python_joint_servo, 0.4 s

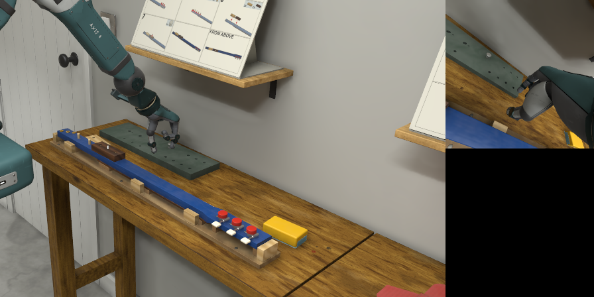R joints -86 36 106 0 3, 90 590 978, -3 0 -100, 12 99 0, 26, tips 15 18 124, 15 76 125, 6 43 74. Torso joints 709. Base. Camera 1112 -267 1547, -63 67 -39, 71 70 5
arm.servo_j([-1.493, 0.632, 1.855, 0.007, 0.049])
arm.gripper.move(0.026)
arm.move_thumb(0.015, 0.018, 0.124)
arm.move_index(0.015, 0.076, 0.125)
arm.move_middle(0.006, 0.043, 0.074)
torso.move(0.709)
base.move(0.000, 0.000, 0.000)

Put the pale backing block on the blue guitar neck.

arm.servo_j([-1.495, 0.632, 1.855, 0.007, 0.050])
base.move(-0.109, 0.000, -0.002)
